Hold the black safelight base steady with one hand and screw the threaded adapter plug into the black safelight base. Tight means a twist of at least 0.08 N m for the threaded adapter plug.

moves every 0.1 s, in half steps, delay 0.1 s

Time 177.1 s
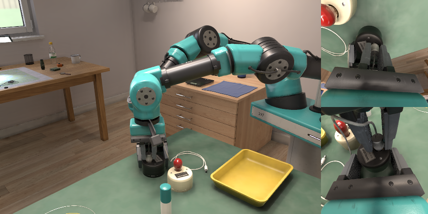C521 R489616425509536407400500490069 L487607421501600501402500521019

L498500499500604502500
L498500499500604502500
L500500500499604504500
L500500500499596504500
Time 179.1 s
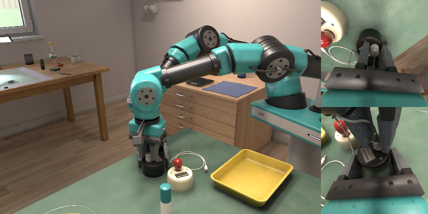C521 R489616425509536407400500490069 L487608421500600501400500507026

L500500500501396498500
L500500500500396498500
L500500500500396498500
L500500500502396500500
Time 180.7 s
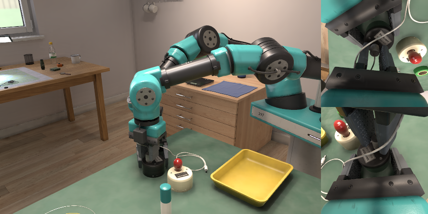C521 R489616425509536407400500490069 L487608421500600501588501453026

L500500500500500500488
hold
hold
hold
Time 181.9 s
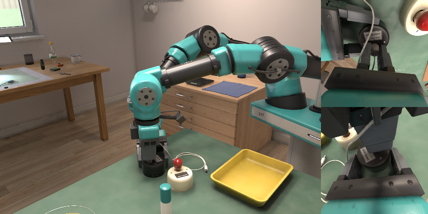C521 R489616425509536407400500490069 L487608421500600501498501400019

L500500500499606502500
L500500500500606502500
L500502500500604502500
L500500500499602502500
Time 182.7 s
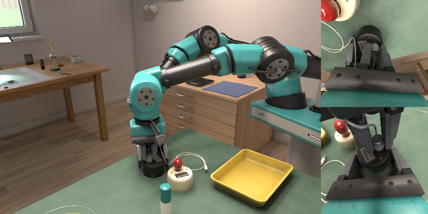C521 R489616425509536407400500490069 L487608421500600501400500502018

L500500500499606502500
L500500500499604502500
L498502499499606502500
L498502499500602502500
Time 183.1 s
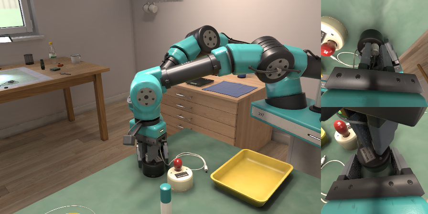C521 R489616425509536407400500491069 L487608421500600501431500572018

L498500500500596502500
L500500500500562502500
hold
hold
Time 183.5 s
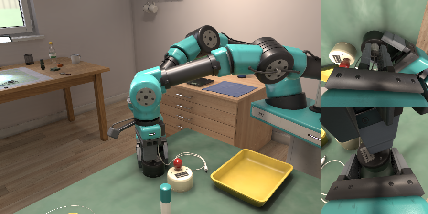C521 R489616425509536407400500491069 L487608421500600501471499596018

L498500500500500502500
hold
hold
L500500500500500500510
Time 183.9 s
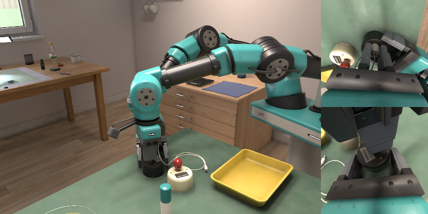C521 R489616425509536407400500491069 L487608421500600501471499596019

L500500500500500500507
hold
hold
L500500500500492500500
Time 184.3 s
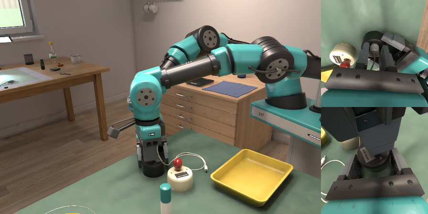C521 R489616425509536407400500490069 L487608421500600501470499595026

L500500500502456500500
L500500500502418500500
L500500498500398498500
L500500500500396498500
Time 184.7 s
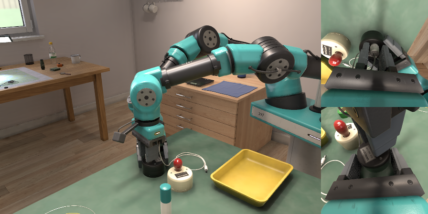C521 R489616425509536407400500490069 L487608421500600501428499569026

L500502500501396498500
L500500500502396500500
L500500500500396498500
L500498500500394498500
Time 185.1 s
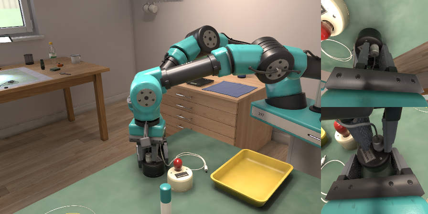C521 R489616425509536407400500490069 L487608421500600501400500498026

L500502500501396498500
L500500500501396498500
L500500500500394498500
L500500500500396498500
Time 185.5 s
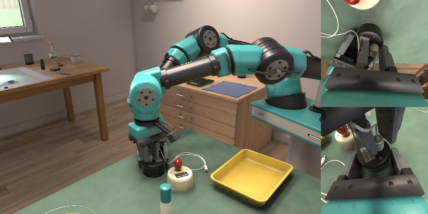C521 R489616425509536407400500490069 L487608421500600501431501427026

L500500500500398500500
L500500500502396500500
L500498500501396498500
L500502500501394498500
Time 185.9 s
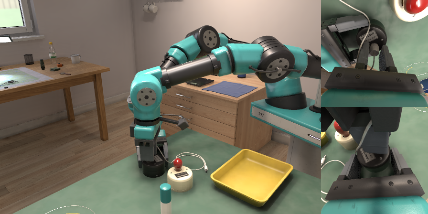C521 R489616425509536407400500490069 L487608421500600501502501400026

L500500500500394498500
L500500500500394498500
L500500500502396500500
L500500500502404500500
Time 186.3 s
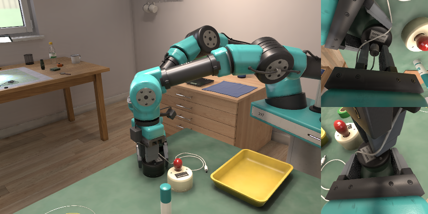C521 R489616425509536407400500490069 L487608421500600501572501431026

L500500500500440500500
L500502500500478500500
hold
L500500500500500500488
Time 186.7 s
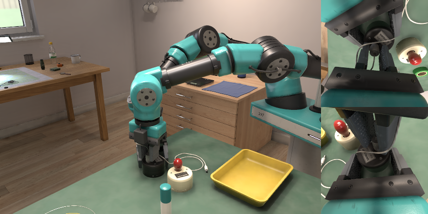C521 R489616425509536407400500490069 L487608421500600501588501453025

hold
hold
hold
L500500500500508500500
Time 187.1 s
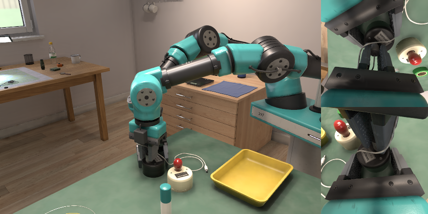C521 R489616425509536407400500490069 L487608421499600501588501452019

L500500500500544500494
L500500500500582500500
L500500500500600500500
L500500500499604502500
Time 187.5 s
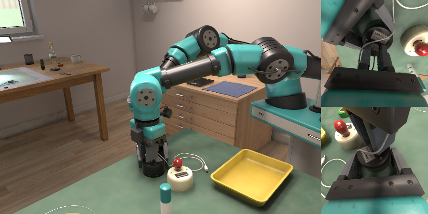C521 R489616425509536407400500490069 L487608421500600501554501416019

L500500500499604502500
L500500500500606502500
L500500500500604502500
L500500500499604502500
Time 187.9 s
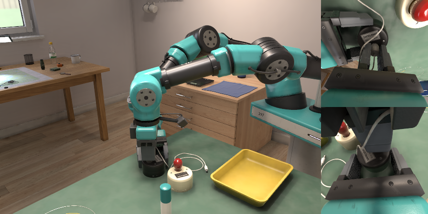C521 R489616425509536407400500490069 L487608421500600501469501405019

L500500500499604502500
L500500500499604502500
L500500498499606502500
L500500498499606502500
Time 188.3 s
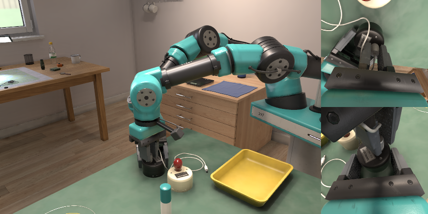C521 R489616425509536407400500490069 L487608421500600501416501446019

L500500498499604502500
L500500498499604502500
L500500498499604502500
L500500498499604502500
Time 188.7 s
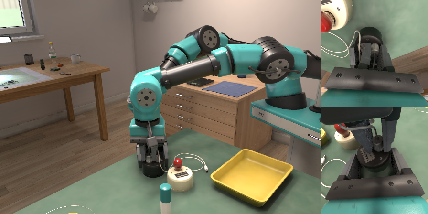C521 R489616425509536407400500490069 L487608421500600501402500522019

L498500500499604502500
L498500500499604502500
L500500500500606502500
L500500500500598502500
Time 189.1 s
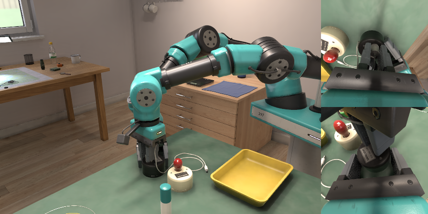C521 R489616425508536407400500491069 L487608421500600501446499584019

L500500498500560502500
L500500500500524500500
hold
L500500500
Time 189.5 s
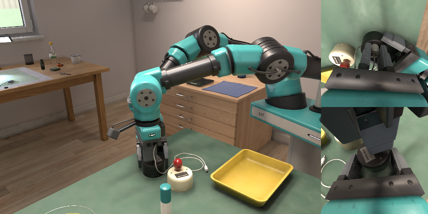C521 R489616425508536407400500491069 L487608421500600501471499596019

L500500500500500500510
L500500500500500500507
hold
hold
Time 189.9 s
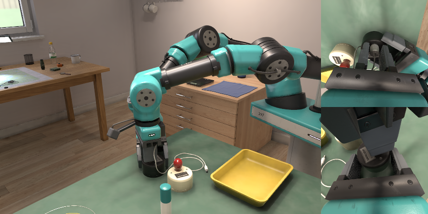C521 R489616425509536407400500490069 L487608421500600501471499596026

L500500500500494500500
L500500500500456500500
L500500500500416500500
L500500500501398498500
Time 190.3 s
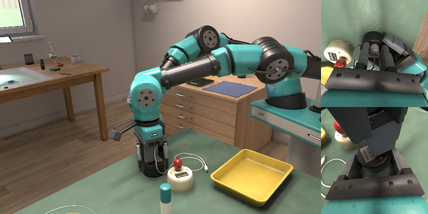C521 R489616425509536407400500490069 L487608421500600501434499575026

L500500500501396498500
L500500500500396498500
L500498500500398498500
L500500500500428500500
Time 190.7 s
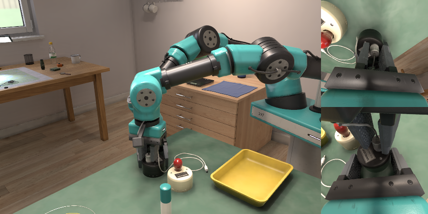C521 R489616425509536407400500490069 L487608421500600501402500517026

L500500500500468500500
L500500500
L500502500500500500488
hold
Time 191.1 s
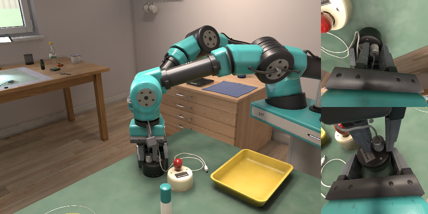C521 R489616425509536407400500490069 L487608421500600501400500503020

hold
hold
L500500500500502500500
L500500500500532500494
L500500500500574500500
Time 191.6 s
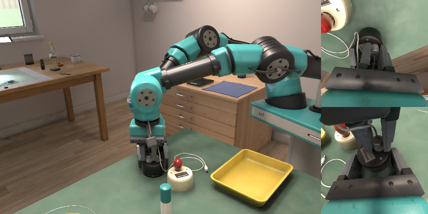C521 R489616425509536407400500491069 L487608421500600501401500512019

L500500500500598502500
L500500500499606502500
L500500500499606502500
L500500500500604502500
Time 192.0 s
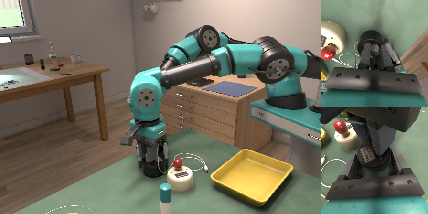C521 R489616425508536407400500491069 L487608421500600501444499583019

L500500500500586500500
L500500500500546500500
R500500500500498500500
hold
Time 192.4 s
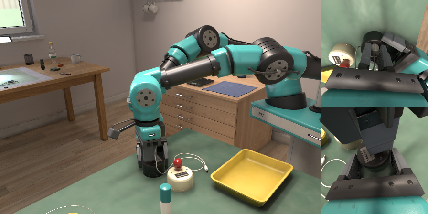C521 R489616425509536407400500490069 L487608421500600501470499595019

hold
L500500500500502500511
hold
hold
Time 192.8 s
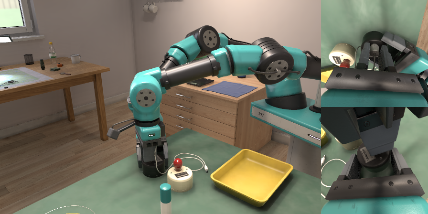C521 R489616425509536407400500490069 L487608421500600501471499596030

hold
L500496500
L500490500
R498500499 L502478500
R493500498500502500500 L504464501
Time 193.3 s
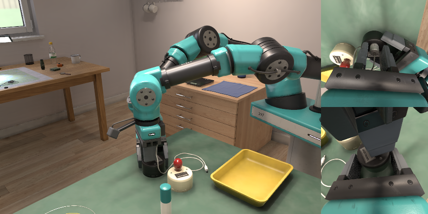C521 R489616425509536407401500490069 L487607421500600501471499596030

R488500493500506500500 L511448502500500500504
R481500488500510500500 L521432501
R473500484500514500500 L533418498500500500511
R467500481500516500500 L544414495
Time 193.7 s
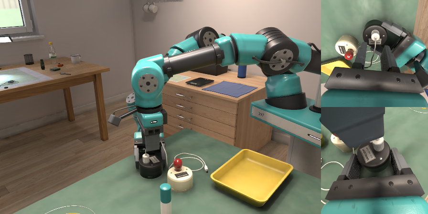C521 R484616423503536407400500497069 L491592421500600501471499596042

R466500479500516500500 L551418492500500500513
R469500481500514500500 L553428489
R474500486500512500500 L547442489500500500506
R482500492500508500500 L535460491
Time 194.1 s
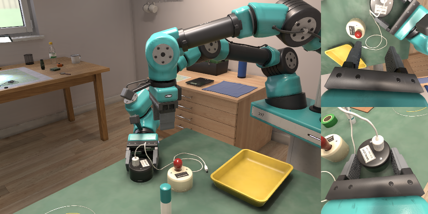C521 R478616419495536407400500506069 L501578419500600501471499596059

R488500495 L519476495
R497500497500502500500 L508492498
R500500500 L502498500
hold
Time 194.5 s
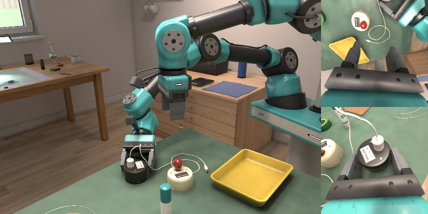C521 R477616418492536407400500509069 L505573418500600501471499596059

hold
R500500500500500500511
hold
hold
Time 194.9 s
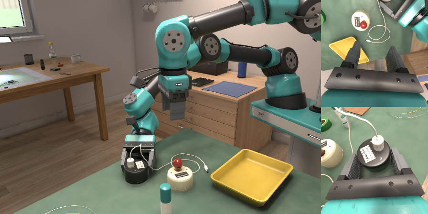C521 R477616418492536407400500509074 L505573418500600501471499596059

hold
R499500504
R500498510
R501494522
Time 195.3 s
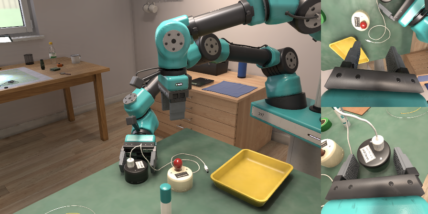C521 R477616419492536407400500509080 L505573418500600501471499596059

R505488536
R504478549
R505466554
R506456558
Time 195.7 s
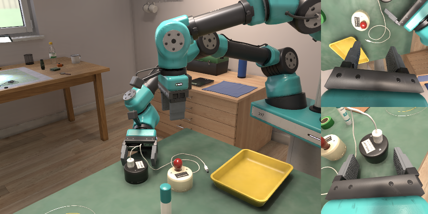C521 R477612427491536407400500509080 L505573418500600501471499596059

R506452558
R506456550
R503468536
R501480522
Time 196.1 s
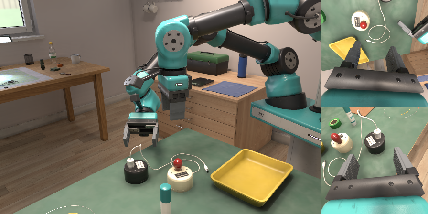C521 R478602440491536407400500509080 L505573418500600501471499596059

hold
hold
hold
hold
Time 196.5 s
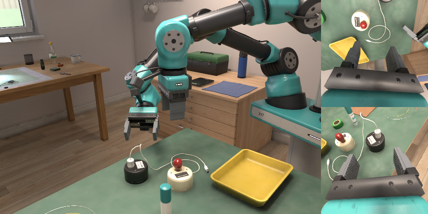C521 R478601441492536407400500509080 L505573418500600501471499596059

hold
hold
hold
hold
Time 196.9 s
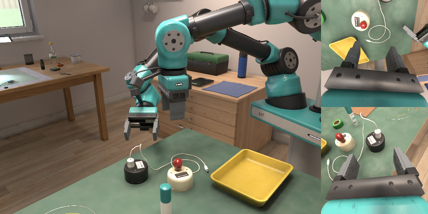C521 R478601441492536407400500509080 L505573418500600501471499596059

hold
hold
